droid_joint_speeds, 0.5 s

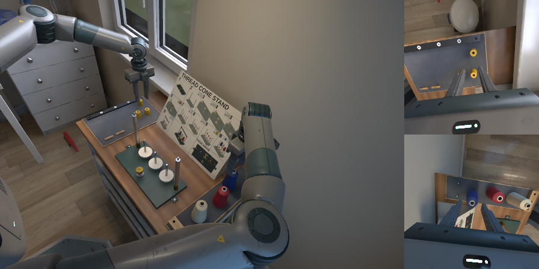R joints 87 27 -87 71 -93 90 -49, 737 -192 142, 0 0 -100, -100 -5 -1, 60. L joints 97 47 -113 78 -81 74 -58, 687 403 91, 0 -1 -100, 100 5 0, 40. Torso joints 661. Base. Camera 269 -418 798, 52 46 -72, 75 -64 13

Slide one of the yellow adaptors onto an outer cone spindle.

[0.00, 0.00, 0.00, 0.00, 0.00, 0.00, 0.00, 0.53, -0.07, 0.00, -0.01, -0.16, 0.02, -0.06, -0.16, 0.69, 0.000, 0.000, 0.000, 0.000]
